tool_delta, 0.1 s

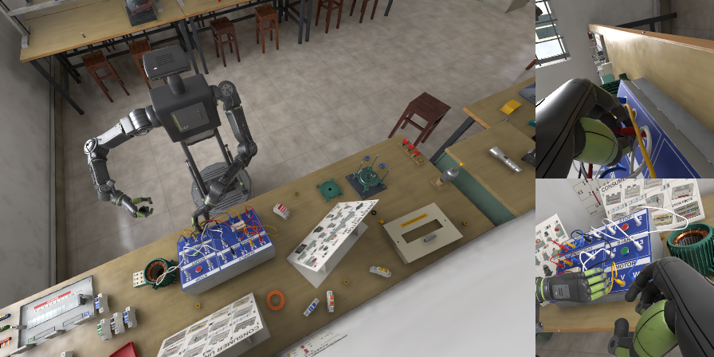R -593 1049 481, 85 44 28, 32 -3 -95, 12, tips 17 28 106, 17 66 108, 6 43 74, -10 40 66, -22 40 60. L -373 1152 395, 8 54 -84, 100 -5 6, 1, tips 15 -39 124, 21 -60 126, 4 -49 124, -13 -50 122, -27 -52 109. Base. Camera 2018, -4 86 51, 100 4 0

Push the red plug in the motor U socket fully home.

R500500500500500500499t500500500i500500499m500500500r500500500l500500500 L500499500500500500499t501486495i500508497m500503499r500501500l500501500 B500500500
